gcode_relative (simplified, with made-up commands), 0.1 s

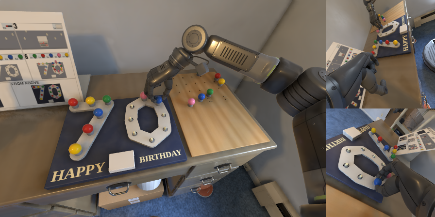R 567 -120 61, 0 0 -100, 1 100 0, 19, tips 15 27 124, 24 62 126, 6 61 125, -10 43 56, -22 42 51. L 441 343 152, 0 0 -100, -47 88 0, 32, tips 16 -15 108, 16 -79 109, 6 -44 74, -10 -40 66, -21 -39 59. Base. Head -15 33. Camera 225 -22 410, 62 -22 -75, -25 -97 8

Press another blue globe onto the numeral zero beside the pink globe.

T1 G91 G1 X0.6 Y-0.4 Z0.6 A0.0 B0.0 C0.0 S4.3
T2 G91 G1 X0.0 Y0.0 Z0.0 A0.0 B0.0 C0.0 S31.8
